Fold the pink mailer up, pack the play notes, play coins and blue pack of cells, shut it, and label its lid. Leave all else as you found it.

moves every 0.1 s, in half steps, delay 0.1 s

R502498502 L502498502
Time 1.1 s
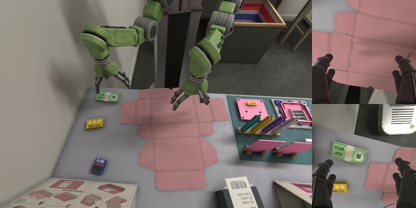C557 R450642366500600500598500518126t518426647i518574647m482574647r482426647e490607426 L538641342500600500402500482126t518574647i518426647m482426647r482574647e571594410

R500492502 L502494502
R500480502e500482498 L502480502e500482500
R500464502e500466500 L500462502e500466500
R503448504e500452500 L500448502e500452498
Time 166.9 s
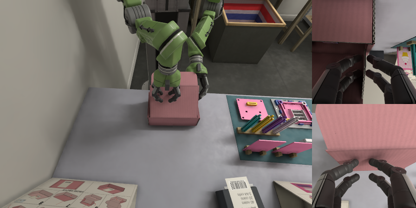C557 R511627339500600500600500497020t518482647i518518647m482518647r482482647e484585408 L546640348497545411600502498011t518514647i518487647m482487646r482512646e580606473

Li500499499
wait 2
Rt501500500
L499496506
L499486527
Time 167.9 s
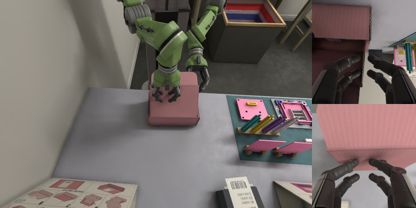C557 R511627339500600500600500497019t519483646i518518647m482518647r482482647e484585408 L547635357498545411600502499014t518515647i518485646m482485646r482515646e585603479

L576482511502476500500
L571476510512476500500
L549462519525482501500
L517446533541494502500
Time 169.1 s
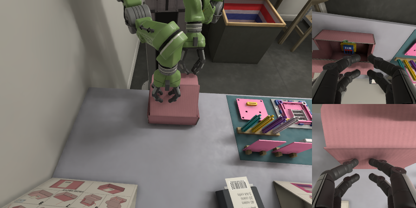C557 R511627339500600500600500497020t519482647i518518647m482518647r482482647e484585408 L536620368501589454600499500014t518515647i518485646m482485646r482515646e574602457

L472498502
hold
hold
hold
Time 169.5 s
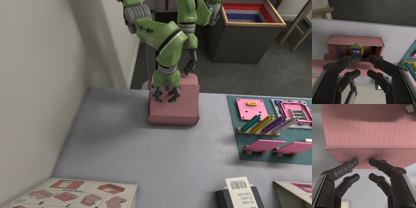C557 R511627339500600500600500497020t519482647i518518647m482518647r482482647e484585408 L530620369499591460600500497014t518515647i518485646m482485646r482515646e569600449

hold
hold
L499498504
hold
Ri500501500
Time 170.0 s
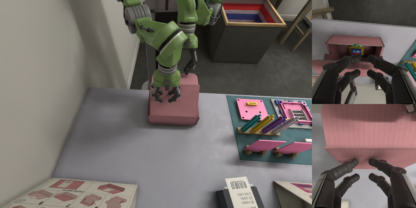C557 R511627339500600500600500497020t519482647i518518647m482518647r482482647e484585408 L530620369499591460600500497014t518515647i518485646m482485646r482515646e569600449

L500500502
hold
L502508498500502500500e497516495
L505526493500506500500e500520502
R499500504 L506540491500506500500
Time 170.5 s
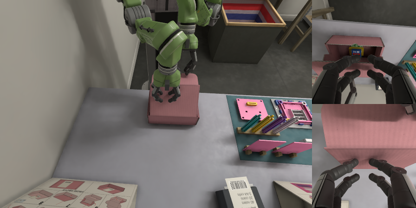C557 R511627339500600500600500497020t519482647i518518646m482518647r482482647e484586408 L531621368498591460600500496014t518515647i518485646m482485646r482515646e569601449

R499500506 L505542495
R500500510500502500500 L502540500
R501502514500504500500 L500538502
R499504516500506500500 L498536500
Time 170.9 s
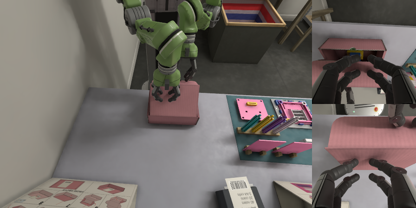C557 R511627340500600500600500496021t519482647i518518646m482518647r482482647e484587409 L532630367498591460600500494014t518515647i518485646m482485646r482515646e570605451

R499508515 L500538500m500500501
R500510512i500499500 L500536498r500501501
R500514512 L499536496
R501516514 L499534496
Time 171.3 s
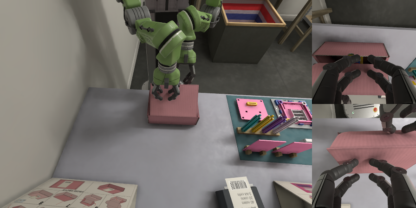C557 R511629343500600500600500494021t519481646i518518646m482518647r482482647e483588411 L531637367498591460600500494014t518515647i518485646m482486646r482515646e571606453

R501520514t499501500 L500536498
R501524516 L500534500
R501528516i500501500 L499532506m500498500
R501524514 L500524508
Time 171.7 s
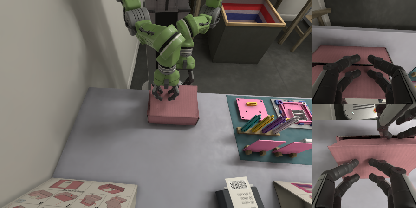C557 R511633346500600500600500494019t518482646i518517646m482518647r482482647e483591413 L531644366498592460600500494014t518515647i518485646m482486647r482515647e572607454

Rt501500500
Rt501499500i500501501 Lr500499500
R498502502 L500498500m500499501
Ri500502501 Lr500499499
Ri500502501
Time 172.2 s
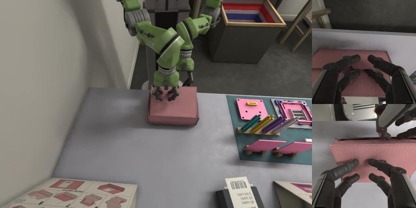C557 R511635347500600500600500494019t518482646i518517646m482518647r482482647e482593415 L532647367498592460600500494014t518515647i518485646m482485647r482515647e573608456

Rt500499501 L500498502
R499508504 L504492511
R500518508i500502501 L509482525
R500524508i500502501 L520476529502500500500
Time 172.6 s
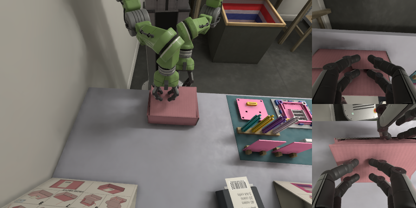C557 R511636347500600501600500494019t519482647i518518646m482518647r482482647e482593415 L532646368497591460600500494014t518515647i518485646m482484647r482514646e574608456

R500524508498500500500 L533472524504500499500m500501499
R501524506i500502501 L557466509510500498500
R499524506 L575460497516500499500
R501522504 L584454489520500498500
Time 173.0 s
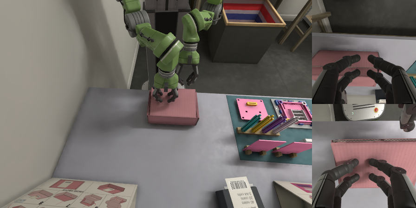C557 R511641348500600500600500494020t519482647i518518647m482518647r482482647e482596417 L539641372498593462600500494014t518515647i518485646m482485647r482514646e575606460

R498522502 L583456487518500498500
R498520502 L556470493512500498500
R498516500 L524488497
R498510502
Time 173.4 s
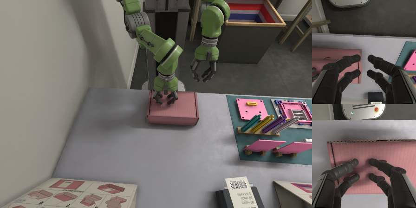C557 R511645348500600500600500494021t519481647i518518647m482518646r482482646e481597418 L554633370497596473600501493014t518515647i518485646m482485646r482514646e570603456

Rt500500499i500500499
hold
hold
Ri500499500
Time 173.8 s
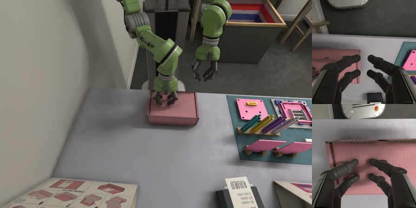C557 R511646348500600499600500494021t519481646i518519646m482518646r482482646e481598418 L555633370498596474600500494014t518515647i518485646m482485646r482514646e570603456

hold
R498504502m500501501 L500496500t500503500i500498500m500497500r500503500
R492478502506500499500 L505470493500502498500t500504500i500496500m500496500r500505500
R482450500510500500500r500499501 L513442481499508494500
R456444493520500498500 L515452452495522487500t500502500
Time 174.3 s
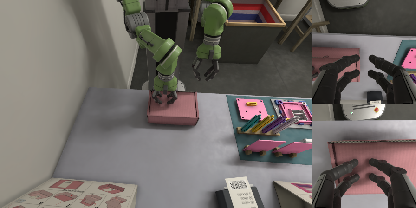C557 R510643348500600501600500494020t519481646i518518646m482519647r482482646e481597418 L556629369499596473600499492020t518518647i518482646m482483646r482518646e570602455

R429462492530500498500m500499500 L513482420492538479500
R412474489538502498500r500501499 L511504400491546473500
R407478486540502498500 L509508394488548472500
R407478486540502498500r500501500 L512508396488548472500
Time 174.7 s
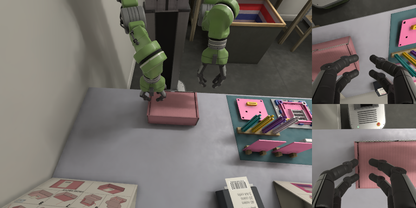C557 R496636347502597523600500493020t519481646i518518646m482518647r482482646e479587409 L559625352506595469593484467022t518519647i518481646m482481646r482519646e567600442

R412478489538500498500 L512506398487548474500
R442484495526500499500 L515506399487548474500
R476492501e493458473 L515508399486548472500e498502468
L514508397486548472500
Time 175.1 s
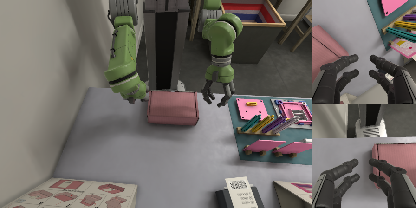C557 R482632345504590544600500492020t519481646i518518646m482518647r482482647e474571395 L562627330511591459572465441023t518519647i518481646m482481646r482519646e565600429

L514506397487548474500
L514508397487550474500
R500498502 L514510397487550474500
L514508397486548472500
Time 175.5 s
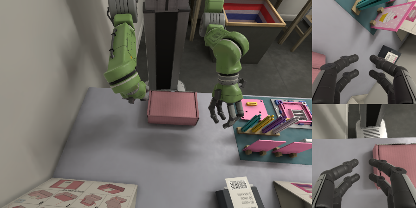C557 R482632345503590543600500493020t519481646i518518646m482518647r482482647e474568395 L565629309511585449540449424023t518519647i518481646m482481646r482519646e565597417

L512510398487546474500
L511524404482536479500
L511540412477522486500
L506556419472510493500
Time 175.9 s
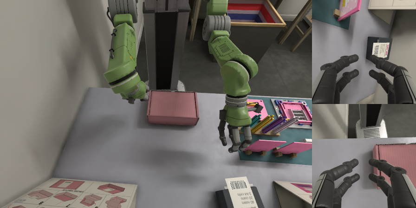C557 R482632345503590543600500493020t519481646i518518646m482518647r482482647e474568395 L567633288509578438509438422023t518519647i518481646m482481646r482519646e566594404

L505560424471504496500
L503544453477502498500
L500518482
hold
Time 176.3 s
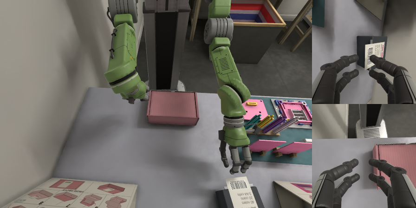C557 R482632345503590544600500493020t519481646i518518646m482518647r482482647e474568395 L568642274509568427505426432023t518519647i518481646m482481646r482519646e566593397

hold
hold
hold
L500504492
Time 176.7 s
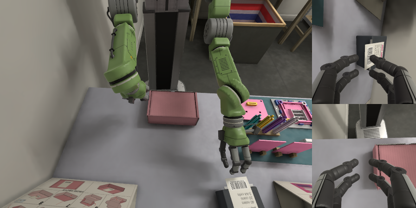C557 R482632345503590543600500493020t519481646i518518646m482518647r482482647e474568395 L568642274509567426505426433023t518519647i518481646m482481646r482519646e566593398

L503508483
L506510478
L506512480
L504510479
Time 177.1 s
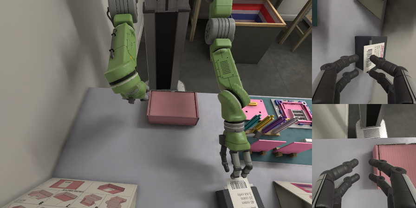C557 R482632345503590544600500493020t519481646i518518646m482518647r482482647e474568395 L569645271509567426505426433023t518519647i518481646m482481646r482519646e566591394

L504510479500498500500
L504510479
L502508481
L502504489
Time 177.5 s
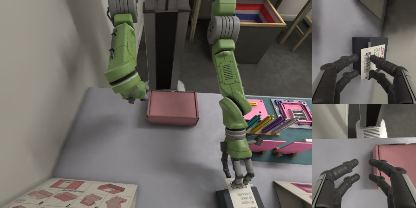C557 R482632345503590543600500493020t519481646i518518646m482518647r482482647e474568395 L570647266510567426505426433023t518519647i518481646m482481646r482519646e566586388

hold
hold
Lt500497500i500502500m500502500r500498500
Lt500495500i500504500m500505500r500496500
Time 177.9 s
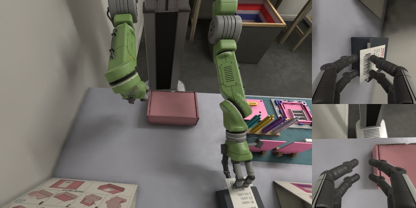C557 R482632345503590544600500493020t519481646i518518646m482518647r482482647e474568395 L570648264510567426505426433023t518519647i518481646m482481646r482519646e566584385

Lt500495500
Lt500495500i500504500m500505500r500496500
Lt500495500i500504500m500505500r500496500
Lt500495500i500504500m500505500r500496500
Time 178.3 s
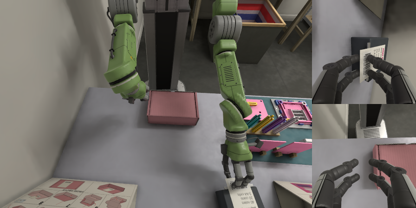C557 R482632345503590544600500493020t519481646i518518646m482518647r482482647e474568395 L570648264510567426505426433012t518513647i518485646m482487647r482515646e566584385

Lt500495500i500504500m500505500r500496500
Lt500495500i500504500m500505500r500496500
Lt500500499i500505500m500505500r500496500
Lt500501499i500505500m500501499r500496500
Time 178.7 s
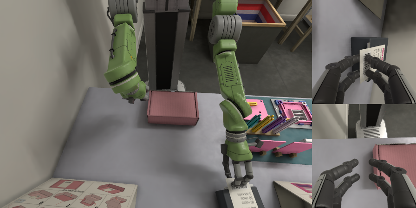C557 R482632345503590544600500493020t519481646i518518646m482518647r482482647e474568395 L570648265510567426505426433004t518508647i518489647m482491647r482511646e566584385

Lt500495498i500504498m500505498r500497499
Lt500491497i500506496m500509495r500493496
Lt500488496i500510495m500514494r500488494
Li500511495
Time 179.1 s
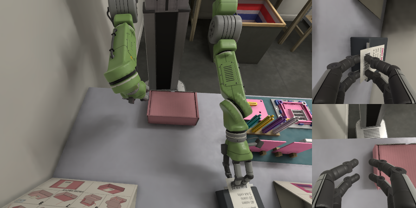C557 R482632345503590544600500493020t519481646i518518646m482518647r482482647e474568395 L570647264510567426505425434000t518507646i518491646m482493646r482509646e566584385

Lt500491496
hold
Li500509496
hold
hold
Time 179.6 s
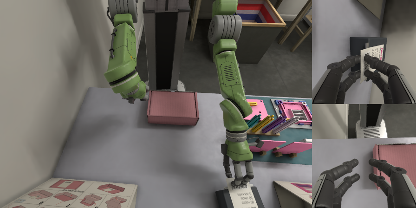C557 R482632345503590544600500493020t519481646i518518646m482518647r482482647e474568395 L570647264510566426505425434000t518507646i518492645m482494646r482508645e566584385

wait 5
L499502506
L500494508
L500484508
L499474506
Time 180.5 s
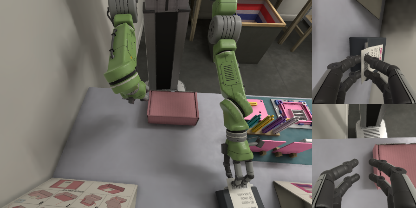C557 R482632345503590544600500493020t519481646i518518646m482518647r482482647e474568395 L570646264510566426505425434000t518507646i518493645m482495646r482508645e566585386

L500462502
L501454496t500492496m500508496
L502446487
L501440484
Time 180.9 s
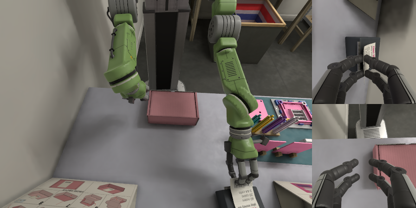C557 R482632346503590544600500493020t519481646i518518646m482518647r482482647e474568395 L570639264510567426505426433000t518505646i518493645m482496645r482508645e566585387

L501434485
L500426498
L500424510
L498448513
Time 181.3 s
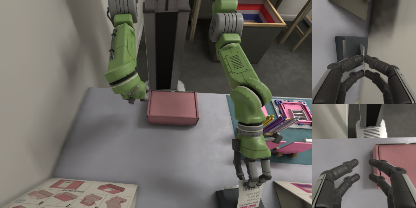C557 R482632345503590544600500493020t519481646i518518646m482518647r482482647e474568395 L570625262510567426505426433000t518505646i518493645m482496645r482508645e566582386

hold
hold
hold
L481500538500502500500
